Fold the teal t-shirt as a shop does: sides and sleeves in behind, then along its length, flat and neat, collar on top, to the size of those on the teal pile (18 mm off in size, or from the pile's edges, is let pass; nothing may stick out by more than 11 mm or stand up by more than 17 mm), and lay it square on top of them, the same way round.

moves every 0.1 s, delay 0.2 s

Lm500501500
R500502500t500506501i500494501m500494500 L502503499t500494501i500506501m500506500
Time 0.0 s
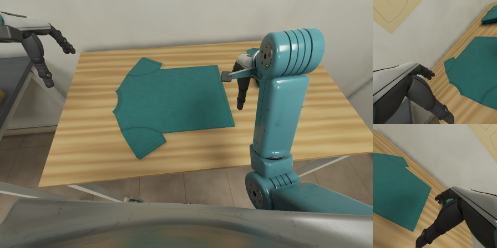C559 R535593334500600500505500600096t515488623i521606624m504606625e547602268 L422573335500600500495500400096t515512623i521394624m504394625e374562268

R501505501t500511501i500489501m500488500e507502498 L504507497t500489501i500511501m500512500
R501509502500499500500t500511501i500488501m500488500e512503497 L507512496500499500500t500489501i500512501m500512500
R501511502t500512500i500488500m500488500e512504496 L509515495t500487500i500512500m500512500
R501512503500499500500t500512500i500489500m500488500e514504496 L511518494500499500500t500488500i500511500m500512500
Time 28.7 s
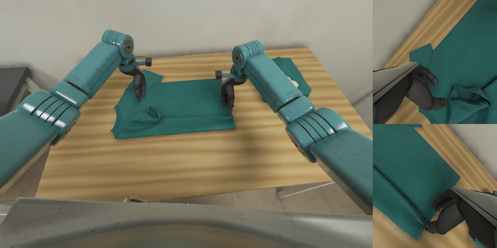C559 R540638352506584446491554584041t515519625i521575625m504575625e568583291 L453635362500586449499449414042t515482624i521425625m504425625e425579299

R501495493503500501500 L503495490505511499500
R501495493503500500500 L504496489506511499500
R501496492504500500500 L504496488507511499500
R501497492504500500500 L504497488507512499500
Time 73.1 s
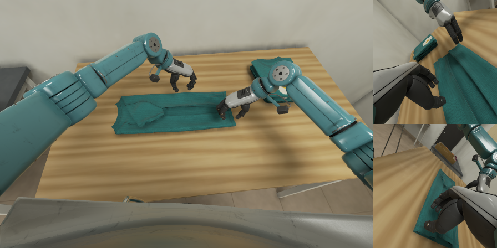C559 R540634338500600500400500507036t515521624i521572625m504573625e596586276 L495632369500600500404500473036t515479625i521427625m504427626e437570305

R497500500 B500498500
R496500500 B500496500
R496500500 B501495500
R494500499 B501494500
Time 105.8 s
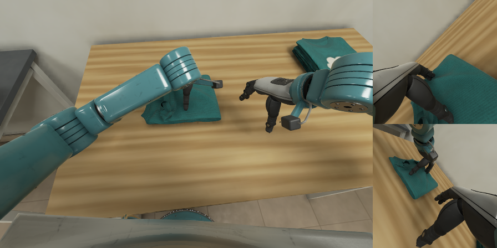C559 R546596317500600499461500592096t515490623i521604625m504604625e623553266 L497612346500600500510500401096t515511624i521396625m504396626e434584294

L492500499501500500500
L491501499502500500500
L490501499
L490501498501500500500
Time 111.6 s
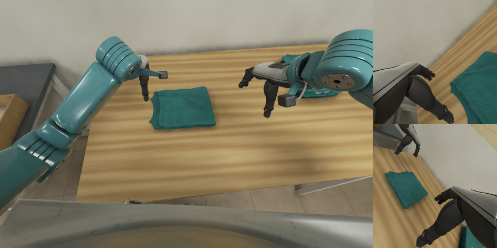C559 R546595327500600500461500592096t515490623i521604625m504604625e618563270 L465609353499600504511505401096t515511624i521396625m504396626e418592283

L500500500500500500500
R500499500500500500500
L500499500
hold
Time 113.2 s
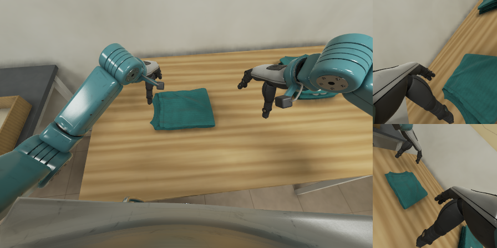C559 R546597328500600500461500592096t515490623i521604625m504604625e617567270 L471616354499600503480503402096t515511624i521396625m504396626e418594282

L511508501499516500500
L511509501499516500500
L511509501500516500500
L510509501500517500500
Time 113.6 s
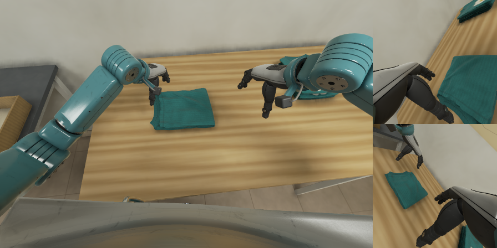C559 R546597328500600500461500592096t515490623i521604625m504604625e617567270 L475619355499600502461502408096t515511624i521396625m504396626e417593283

L511509501499518500500
L511510501499517500500
L512510501499517500500
L512510500499518500500
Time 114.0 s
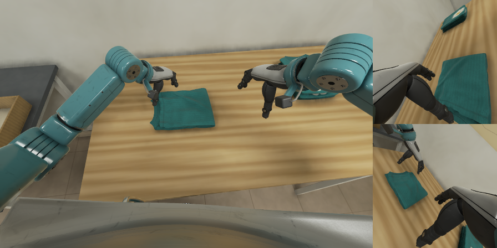C559 R546597328500600500461500592096t515490623i521604625m504604625e617567270 L480623355500600501439501420096t515511624i521396625m504396626e417591285

L512509501500518500500
L512508501500517500500
L513508501500516500500
L513508501500516500500
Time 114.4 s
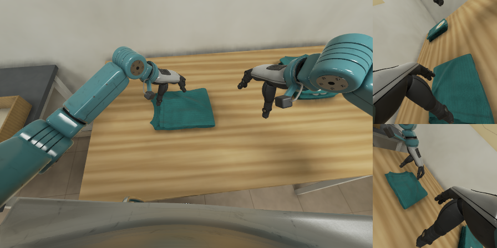C559 R546597328500600500461500592096t515490623i521604625m504604625e617567270 L485627355500600500419500442096t515511624i521396625m504396626e419589289

L512508501500516500500
L511508501500515500500
L509508501500514500500
L507509501500514500500
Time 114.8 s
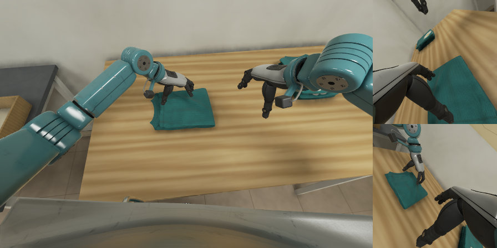C559 R546597328500600500461500592096t515490623i521604625m504604625e617567270 L491631356500600500407500463096t515511624i521396625m504396626e425587293

L505509500500513500500
L504510500500511500500
L502511500500508500500
L501513500500504500500
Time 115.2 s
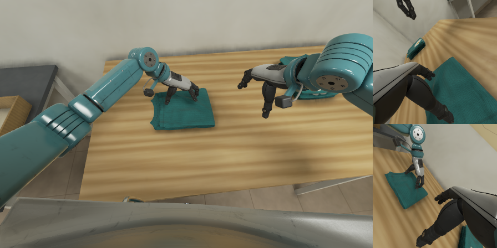C559 R546597328500600500461500592096t515490623i521604625m504604625e617567270 L494635356500600500401500483096t515511624i521396625m504396626e431584296

L501514500500502500500
L500515500
L500513500501501499500
L500510500
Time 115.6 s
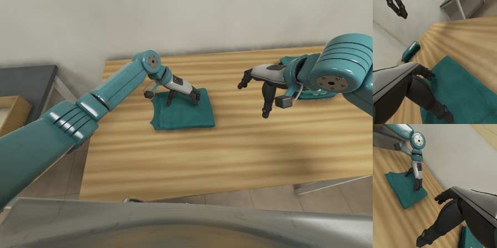C559 R546597328500600500461500592096t515490623i521604625m504604625e617567270 L495640356500600500400500491096t515511624i521396625m504396626e435584297

L500506500500500500500
hold
hold
hold
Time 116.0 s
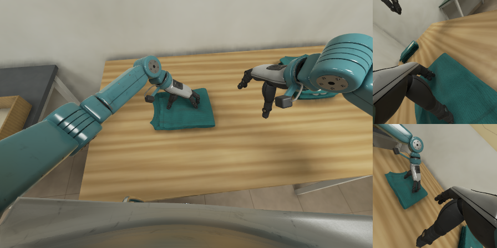C559 R546597328500600500461500592096t515490623i521604625m504604625e617567270 L495644356501600500400501492096t515511624i521396625m504396626e436584296

L499501500
L499504500
L500506500
L501506500
L500504500
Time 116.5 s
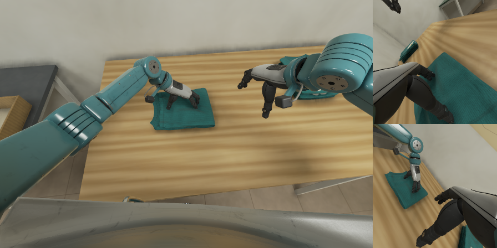C559 R546597328500600500461500592096t515490623i521604625m504604625e617567270 L495645356501600500400501492096t515511624i521396625m504396626e436585296

Lm501500500
hold
hold
L500501498500498500500
L501502495500495500500
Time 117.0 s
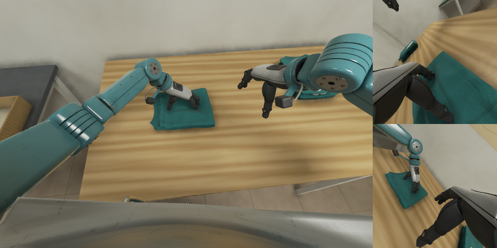C559 R546597328500600500461500592096t515490623i521604625m504604625e617567270 L495647356501600501400501492096t515511623i521396625m504396626e437585296

L501502492500493500500i500499500m500500499
L502502489500490500500
L503501486500488500500
L503501485499487500500t501499500
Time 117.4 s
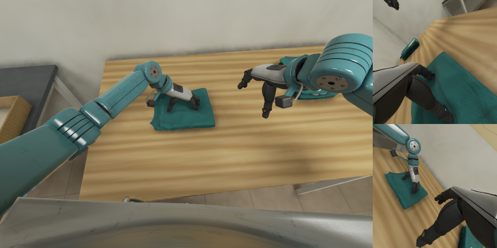C559 R546597328500600500461500592096t515490623i521604625m504604625e617567270 L495647354501600501401501486096t515511623i521396625m504396625e434587294

L502502484499486500500
L503502484500486500500
L503502484500487500500m500500501
L502502486500488500500
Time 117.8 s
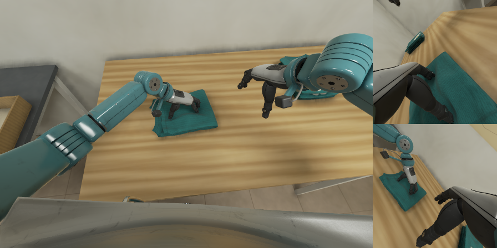C559 R546597328500600500461500592096t515490623i521604625m504604625e617567270 L496647348501600500406501467096t515510623i521397625m504395624e428593287

L501502489500490500500
L501503491499492500500t502500500
L501503494499495500500
Lm499501501
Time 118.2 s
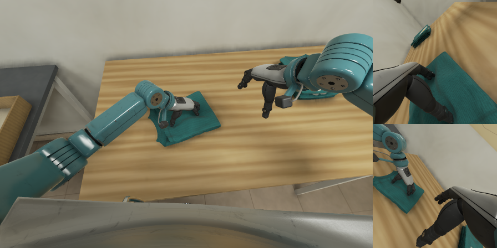C559 R546597328500600500461500592096t515490623i521604625m504604625e617567270 L497647343501600501413502451096t515510623i521396625m504395625e425598281

Lm499502501
Lt502499499i500498499
Lm500502500
Lt502497500
Lt501496501
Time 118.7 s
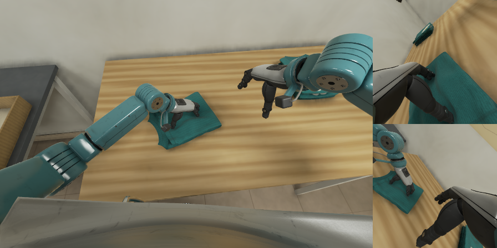C559 R546597328500600500461500592096t515490623i521604625m504604625e617567270 L498647341501600501415502447096t515510623i521396625m504395626e425599279

Li501497499
Lt500497501
hold
Li501497499m501502500
hold
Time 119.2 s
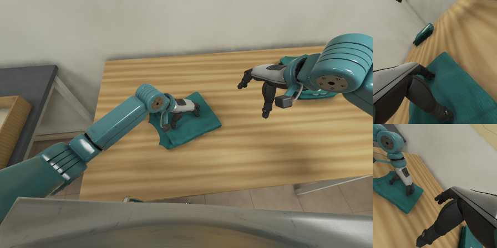C559 R546597328500600500461500592096t515490623i521604625m504604625e617567270 L498648341501600501415502447096t516508623i521396625m504395625e425599279

Lt499498500
hold
hold
hold
Li500499500
hold
Li501500500
Li500501500
Lm500502501
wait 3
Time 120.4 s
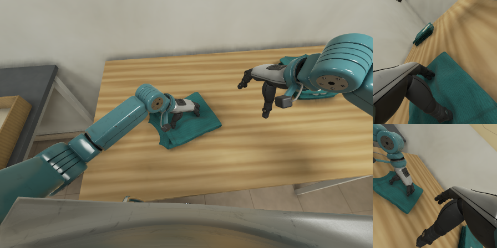C559 R546597328500600500461500592096t515490623i521604625m504604625e617567270 L498648341501600501415502447096t516507623i522395624m504396625e425599279

Li500501501
hold
Li500502501
hold
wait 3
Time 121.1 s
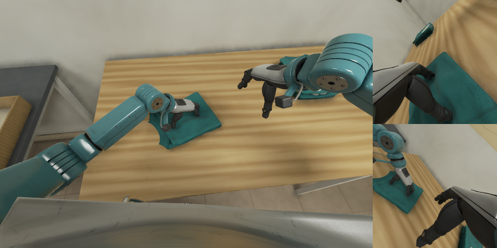C559 R546597328500600500461500592096t515490623i521604625m504604625e617567270 L498648341501600501415502447096t516507623i521396625m504396625e425599279

Lm500501500
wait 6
Lt499498500
hold
hold
hold
hold
Lt500499501
hold
hold
L500502498500498501500
L500502495500495501500
L500503493499494500500
L501503492499493500500t502500500
L501503491499491501500
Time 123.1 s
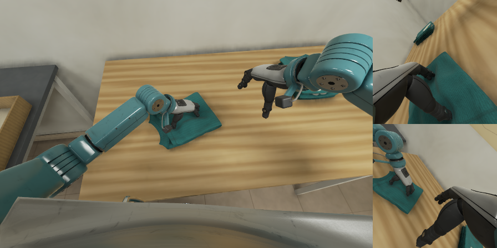C559 R546597328500600500461500592096t515490623i521604625m504604625e617567270 L498647341501600501416502445095t514506624i521396625m504396625e425600278

L501502489499490501500
L501503488500489500500t502500500
L502503488500488500500t502500500m500502500
L502503487499487501500
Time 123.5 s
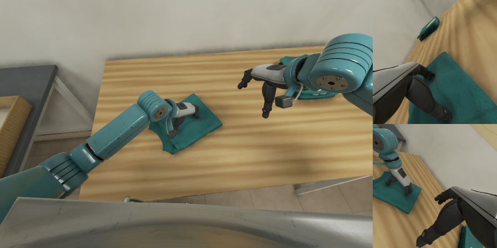C559 R546597328500600500461500592096t515490623i521604625m504604625e617567270 L498647337501600501425501434095t515506623i521396625m504395625e426603273

L502503486499487501500
L502503486499486501500t502500500
L502503485499485500500
L502503484499485500500t502500500
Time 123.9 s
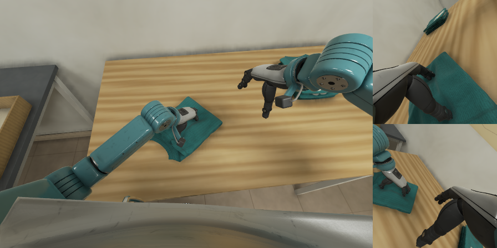C559 R546597328500600500461500592096t515490623i521604625m504604625e617567270 L499648332501600501438501421095t515506623i521396625m504396625e429606266

L502503484500485501500t502500500
L502503485500485501500
L503503485499485501500
L503503485499486501500
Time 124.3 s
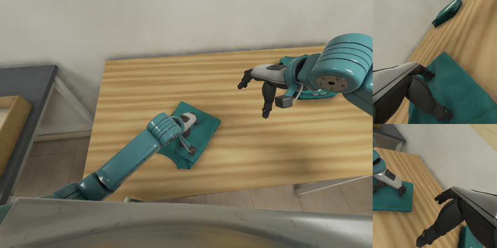C559 R546597328500600500461500592096t515490623i521604625m504604625e617567270 L500648325501600502457502410095t516506623i521396625m504396625e433610257

L502503486499486501500
L502503486499487500500m501502501
L502503487499488500500
L502503488499489501500
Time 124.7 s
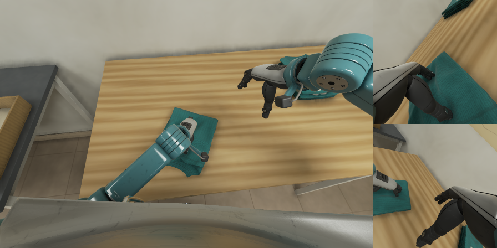C559 R546597328500600500461500592096t515490623i521604625m504604625e617567270 L501648320500600501477501403095t516506623i521396625m504396625e440612249

L502503489499489501500
L501503490499490501500
L501503491499492501500t501499500m499502500
L501503493499494500500i499501500
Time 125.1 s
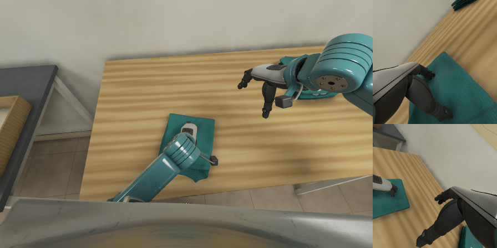C559 R546597328500600500461500592096t515490623i521604625m504604625e617567270 L502648315500600501494501400095t516506623i521396625m505395625e445612243

L500503494499495500500
L500503496t500500501m499502501
hold
hold
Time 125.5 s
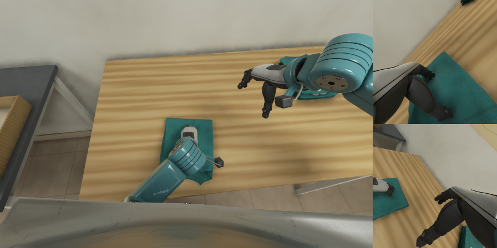C559 R546597328500600500461500592096t515490623i521604625m504604625e617567270 L503648312500600501503501400094t517505623i521396625m504396625e448612240

Lt500501499
Lt500501499i501500500
hold
Rt500505501i500498500m500498500 Le498500503
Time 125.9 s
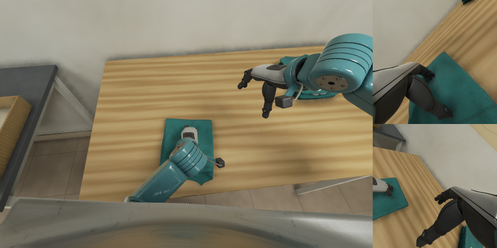C559 R546597328500600500461500592096t515490623i521604625m504604625e617567270 L503648312500600501504501400094t516504624i520396625m504396626e448612240

R498502501t500510501i500493501m500493500 L500500499t500500501
R496506502499501500500t500514501i500488500m500488500 L500496499i500501500m500502500e497500507
R495509503499503500500t500512500i500488500m500488500 L500492499e497500510
R494510503499503500500t500509500i500489500m500488500 L500488500499499500500t500502500e497500511
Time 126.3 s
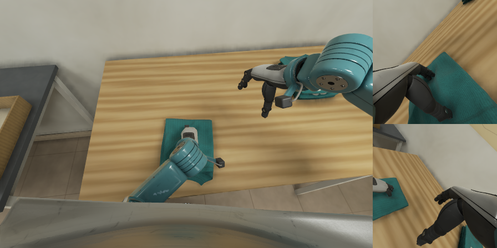C559 R546597328500600500461500592092t515494624i521601625m504602625e617567270 L503647312500600501504501400095t516505623i521396624m504396626e448612240

R493512503499504499500t500507500i500496500m500497500 L501485500499499500500t499504500m500499500e497499514
R492514504499504499500t500502500m500499500 L500485500t499505499i500499500e496498516
R491516505499504500500t500503500i500499500m500499500 L499486502498502500500e496498514
R491517505498505500500t501516499i500489500m500493500 L498487503497504500500t500499501i500502501m500502500e498499511
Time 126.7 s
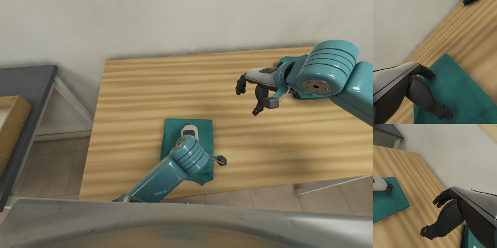C559 R543601329500600498465502594066t515507625i521588626m504588625e614570272 L503642311500600500505500400095t516507624i521397624m504397626e446612245

R490518505498505499500t500499500i500498500m500497500 L496487504498504500500i500503501
R489518505499505499500t500497500 L492487506498504500500t500495501i500504501m500500499
R489518506499506500500i500504500m500501500 L489488509497504500500t500495500i500504500m500504499
R489519505498505500500 L486489511497505501500t500493502i500505501m500502500
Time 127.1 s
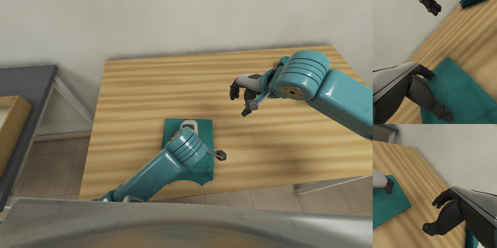C559 R539609331501600495471505596051t515517624i521581626m504585625e609575275 L502637312500600497501497400096t515509624i521398625m504398626e445611250

R489519505498505499500 L485490512498505501500t500500499i500501500
R490517505499505499500 L483491513498504500500t500497500i500504500m500505501
R491516505499505500500 L482493514498503500500t500499499m500505500e484496516
R491515505499505500500 L482495514498503500500t500496500i500505500m500506500e478494521
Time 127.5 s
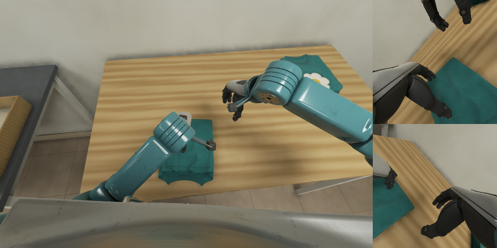C559 R535617333501600493479507598062t515509625i521585626m504586625e602580277 L496632316498600494494494400087t515503625i521402626m504400625e442611254

R492514504499504500500 L483496514498503500500t500496500i500503500m500504500e476492521
R493512503499503499500 L483497513498503500500t500495500i500504500m500505500e476491519
R495510503499502499500 L486498511499503500500m500505500e481493513
R495508503500502500500 L489499509499502500500t500497500i500504500m500505500
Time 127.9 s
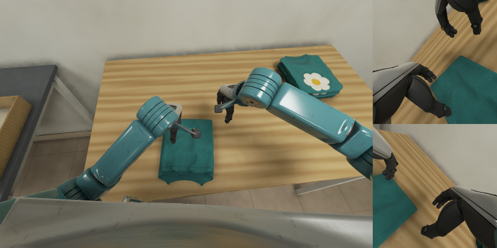C559 R531623335501600491486509599062t515508625i521585626m504586625e597583278 L489629322498600491489491401079t515500625i521407626m504406626e434608262

L493500505t500497500i500504500m500505500
R499501500 Lt500497500i500504500
R500500500500500500500 Lt500497500i500503500
Lt500497500m500502500
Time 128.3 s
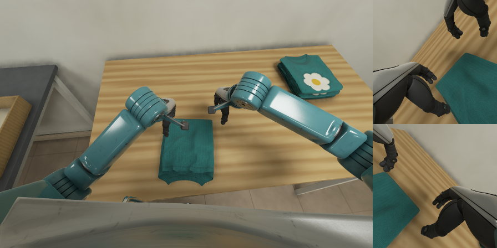C559 R529627336501599490489510599062t515508625i521585626m504586625e594585279 L484628326498599489486489402070t515496625i521411626m504411626e428606266

Rt500501500i500499500m500498500 L500500501t500501500i500500499
R498500501499500500500t500505500i500496500m500495500 L500500503499500500500t500496500i500504500m500505500
R497500502498501501500 L499500506498500499500t500491500i500505500m500505500
R496500503497501501500i500496500m500495500 L499501509497499499500i500506501m500505500
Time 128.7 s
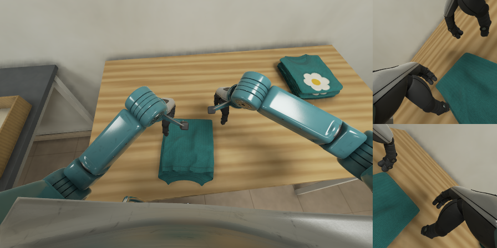C559 R529627336501599490489510599061t515509625i521585626m504585625e594585279 L483629326498599489486489402064t515493625i521414625m504415626e428606266

R495501503496501501500t500504500i500495500m500496500 L499501510496499499500t500497500i500505500m500505500
R494501503495502501500 L499501511496499499500t500497500i500504500
R493501503495502502500t500507499i500495499 L498501513495499498500t500491499i500507499m500504499e499493514
R493502504495502502500t500499500i500499500m500499500 L498502514494499498500t499500500i500501500m500501500e497491517
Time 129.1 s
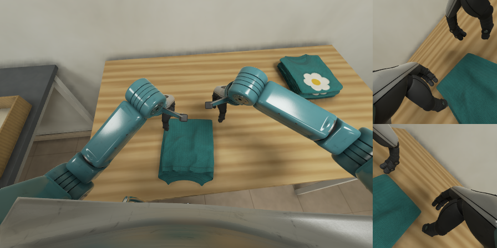C559 R527627337500599486490514599052t515513625i521580626m504579625e592585281 L483629329499599485487485402050t516486625i521420626m504420626e429605269

R493504504494502502500t500505500i500496500m500498500 L497502515494498498500t499500500e498490517
R493505504493502502500t500499500i500501500m500499500 L498503514494498498500t500503500m500499500e499491515
R493505504493502502500 L498503513494498498500e500491515
R494506504493502502500i500502500 L498504512493498498500e500491514
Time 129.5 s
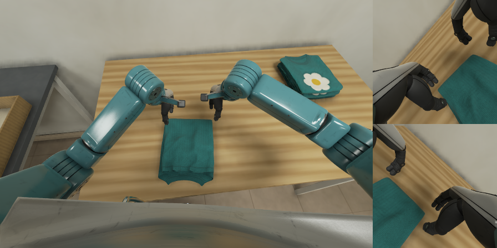C559 R524628339496597476493524597044t515517625i521576625m504577625e587585283 L482630336503597476489476404045t515483625i521423626m504423625e429602275

R495506503493502503500 L498504511493498498500e500491513
R496506503493502503500 L499505508493499498500e500491511
R497507502493502502500 L499505506493499498500e500492510
R499508501494502501500 L499506504494499498500e499494508
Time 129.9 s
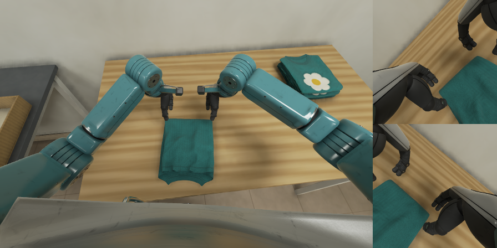C559 R521630340492594466495534594045t515517624i521577625m504577625e583584286 L482631340506594466490466406046t515484624i521423626m504423625e429598281

R499508501496502501500 L499507502496499499500e497496505
R500509501498501501500 L500508500498499499500e498498502
R500511499499500501500 L500510500499499500500
R500511499499500500500 L500511499499500500500
